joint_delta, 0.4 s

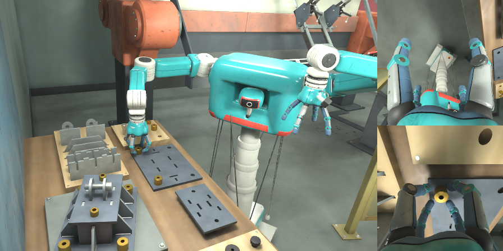R joints 81 53 -78 75 -86 83 116, 554 -287 12, -2 0 -100, -22 98 0, 39, tips 0 -26 123, 27 0 123, 0 27 123, -27 0 123. L joints 109 76 -80 105 -64 97 40, 420 287 242, 0 0 -100, 98 -22 0, 126, tips 0 73 123, 73 0 123, 0 -73 123, -73 0 123. Torso joints 402. Base. Camera 1361 377 616, -79 -43 -43, -51 86 7

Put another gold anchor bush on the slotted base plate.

R513587519629520524549499t500500500i500500500m500500500r500500500 L500500500501500500501500 B500500500
